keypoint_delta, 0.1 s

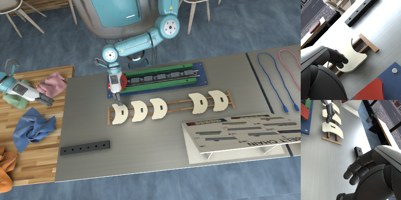R -547 582 250, 0 100 0, 87 0 -50, 27, tips 15 26 124, 23 68 125, 6 68 125. L -235 693 326, -1 100 2, -10 -2 100, 96, tips 13 23 117, 21 -114 119, 4 -115 120. Base. Camera 736, -9 93 37, 100 10 0

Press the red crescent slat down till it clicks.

R500501498496500504504500499t500499500i500500500m500500500 L502519504503503494504498494t502498501i500500500m500500500 B500500500
